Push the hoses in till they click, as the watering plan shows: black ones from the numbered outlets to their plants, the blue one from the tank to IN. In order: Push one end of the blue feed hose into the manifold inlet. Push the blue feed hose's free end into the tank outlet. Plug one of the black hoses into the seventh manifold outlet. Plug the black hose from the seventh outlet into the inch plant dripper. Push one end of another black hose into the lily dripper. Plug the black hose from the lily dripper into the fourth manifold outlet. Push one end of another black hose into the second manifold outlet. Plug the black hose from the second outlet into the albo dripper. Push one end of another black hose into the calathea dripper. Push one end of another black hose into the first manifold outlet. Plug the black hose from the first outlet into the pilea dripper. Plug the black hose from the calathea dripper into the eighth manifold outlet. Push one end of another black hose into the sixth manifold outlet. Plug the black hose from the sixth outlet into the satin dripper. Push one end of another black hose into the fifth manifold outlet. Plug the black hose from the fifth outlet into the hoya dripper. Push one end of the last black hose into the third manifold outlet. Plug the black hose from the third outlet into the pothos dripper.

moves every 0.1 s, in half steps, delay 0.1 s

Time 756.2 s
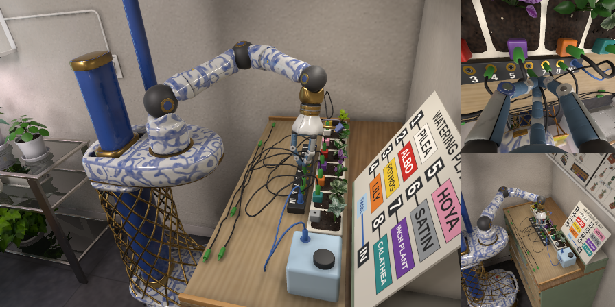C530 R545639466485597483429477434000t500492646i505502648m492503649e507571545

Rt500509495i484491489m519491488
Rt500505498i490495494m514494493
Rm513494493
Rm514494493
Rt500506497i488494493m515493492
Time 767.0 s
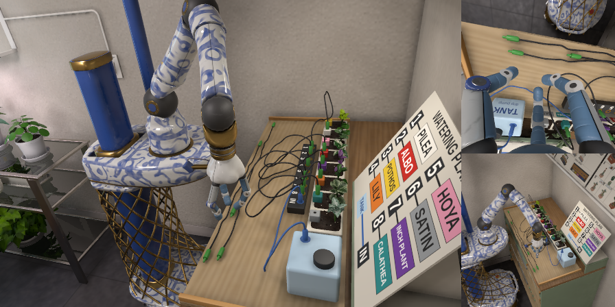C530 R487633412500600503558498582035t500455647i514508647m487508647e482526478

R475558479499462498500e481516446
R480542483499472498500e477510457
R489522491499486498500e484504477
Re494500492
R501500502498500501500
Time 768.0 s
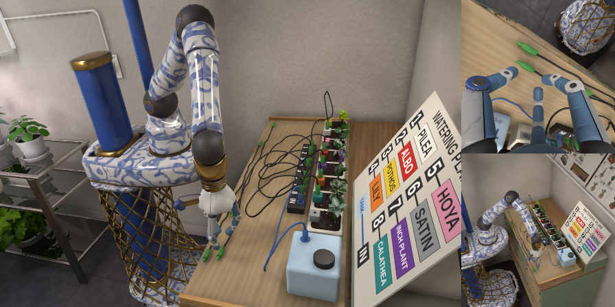C530 R481647406501600502529498596035t500455647i514508647m487508647e478530466

R496530495500508500500e491510476
R498534494500508500500e490512472
R500530497500506500500e489510475
R500524500e490508482
R498518501e491506486
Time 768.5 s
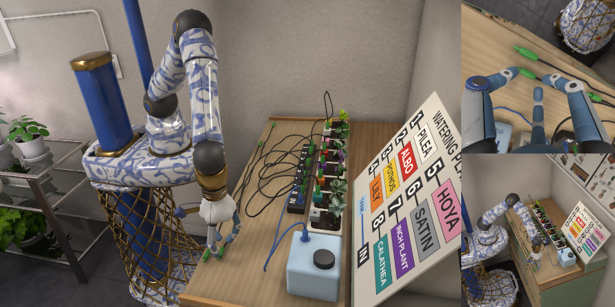C530 R481654406500600502534498594035t500455647i514508647m487508647e476532461

hold
R500502500t500501500
hold
Rt500502499
Rt500502499
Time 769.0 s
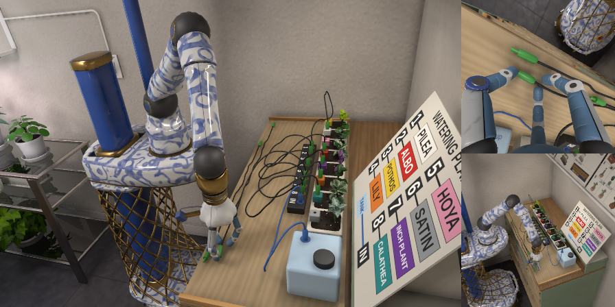C530 R481656406501600502535498594035t500455647i514508647m487508647e475533459

Rt500503499
R500502500t500502500
R500504500t500501501
Rt500499501e492500494
Rt500498502
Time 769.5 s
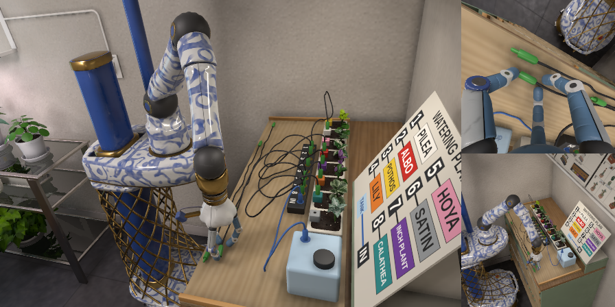C530 R481656406501600502535498594033t500457646i514508647m487508647e475533459

Rt500497502
Rt500496501
Rt500495500
Rt500496499i496498500m504498500
Rt500498498
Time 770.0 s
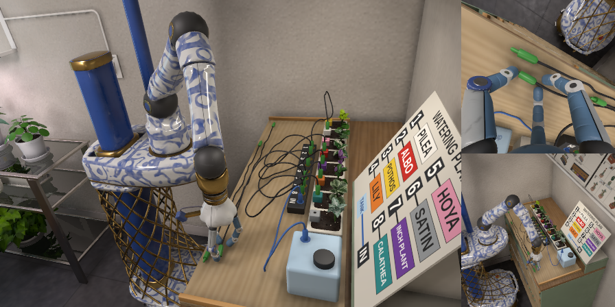C530 R481656406500600501535499594035t500454648i514508647m487508647e474533458

Rt500501498i496497500m504498500
Rt500504498i497498500m503498500
Rt500505499
Rt500502501m501499500
Rt500501502
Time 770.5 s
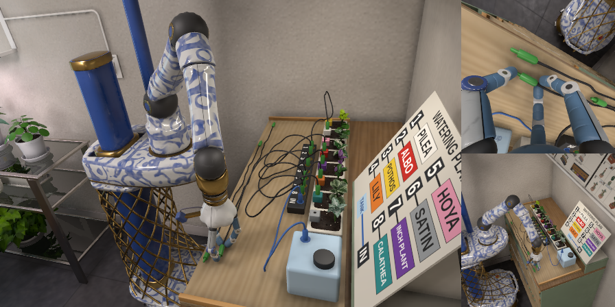C530 R481656406501600502535498594028t500454645i509505647m491506647e474533458

Rt500501503
Rt500502503
Rt500503502
Rt500502500
Rt500501498
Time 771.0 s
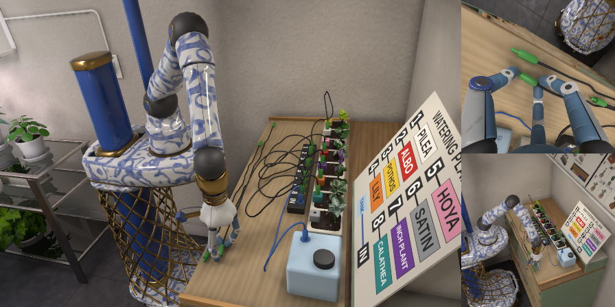C530 R481656405501600502535498594027t500456649i509505647m491505647e474533458

Rt500496497
R501500502496500501500t500496497
R501494504482500507500t500496497
R502490506471500512500t500500499
R504488507463500512500t500502501
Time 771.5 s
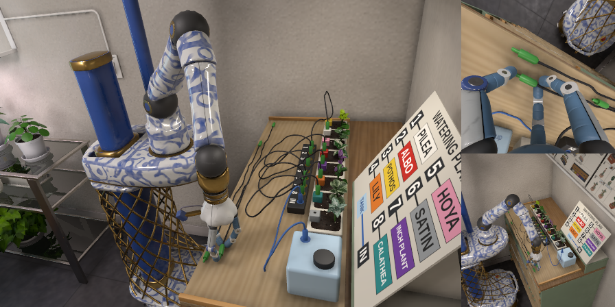C530 R481656406498600496535504594029t500452645i509505647m491505647e476532461

R504490507462500514500
R505490506462498514500
R506490508462498514500t500501501
R504488507460500515500
R505488506460500515500
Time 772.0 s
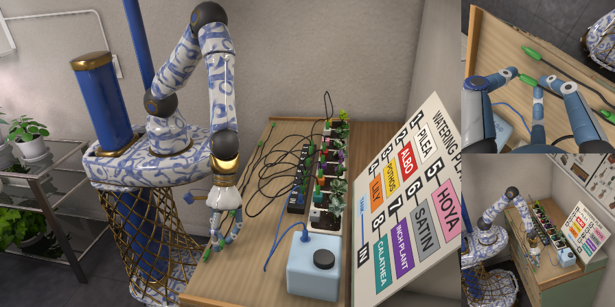C530 R481654407487593464532538587027t500454646i509505647m491505647e488531478

R506488508460500515500
R505488506460500515500
R505486506460500515500
R505488503468500511500
R504494502482500507500
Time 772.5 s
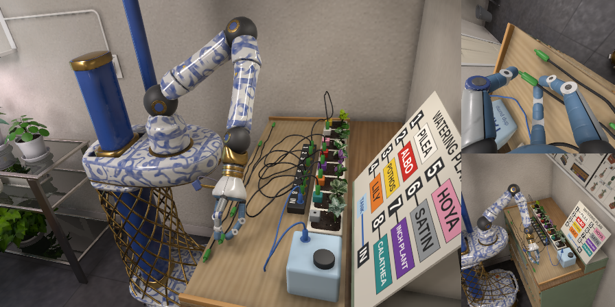C530 R482651408476573436525568568027t500455647i509505647m491505647e508548506

R500498500
hold
hold
hold
Rt500510500i498499499m502499500
